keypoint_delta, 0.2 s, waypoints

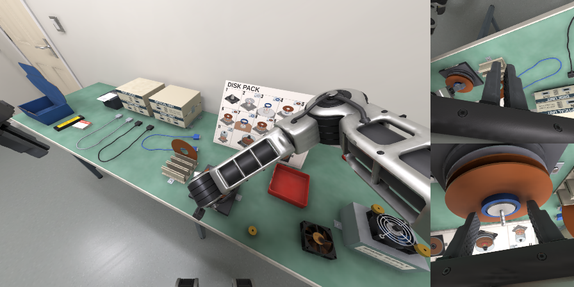R 5 456 269, 13 80 59, -98 0 21, 64. L -395 240 215, 23 96 14, -47 -1 88, 6. Base. Head 0 46. Camera 531, 0 72 70, 100 0 0

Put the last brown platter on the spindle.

R506466503500501500500500501 L535517540491503504493504479 B500500500
